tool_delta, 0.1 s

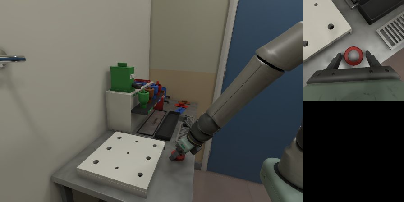R 133 415 535, -34 87 37, 74 0 67, 76. Base. Camera 437, 1 31 95, 100 -3 0

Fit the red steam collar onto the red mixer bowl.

R500500500500500500461 B500500500
